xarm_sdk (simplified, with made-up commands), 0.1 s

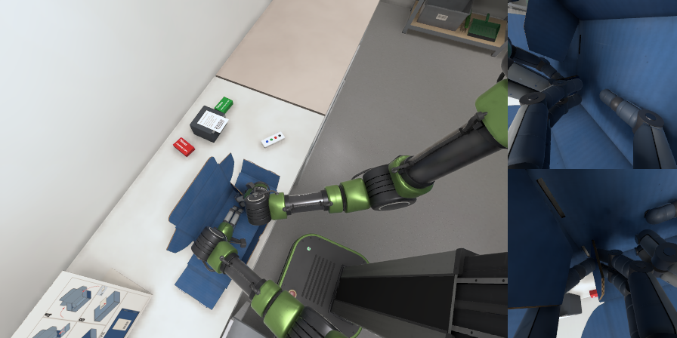R 518 -102 38, 54 -2 -84, 25 96 14, 0, tips 0 -3 143, 12 11 147, -12 11 148. L 503 -22 30, 1 -81 -59, 0 59 -81, 23, tips 0 19 144, 12 -22 147, -12 -21 147. Base. Camera 323 132 903, 21 -37 -91, -90 -43 -4
right.set_servo_cartesian([518.4, -102.4, 37.9, 170.6, 31.8, 160.2])
right.set_gripper_position(0)
right.move_thumb(0.0, -2.7, 142.7)
right.move_index(11.5, 10.7, 146.8)
right.move_middle(-11.5, 10.7, 148.3)
left.set_servo_cartesian([503.0, -22.4, 29.6, -126.3, 0.3, -179.2])
left.set_gripper_position(155)
left.move_thumb(0.0, 18.6, 144.1)
left.move_index(11.5, -21.6, 146.7)
left.move_middle(-11.5, -21.3, 146.9)
base.move(0.0, 0.0, 0.0)

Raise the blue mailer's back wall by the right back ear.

right.set_servo_cartesian([522.5, -107.8, 34.8, 171.0, 31.2, 161.1])
right.move_thumb(0.0, 15.5, 131.5)
right.move_index(11.5, -9.7, 136.3)
right.move_middle(-11.5, -5.8, 141.2)
left.set_servo_cartesian([506.0, -27.7, 17.7, -125.2, 0.1, -179.0])
left.set_gripper_position(399)
left.move_thumb(0.0, 55.2, 147.0)
left.move_index(11.5, -21.6, 147.1)
left.move_middle(-11.5, -21.6, 147.1)
base.move(-0.1, 0.0, 0.0)
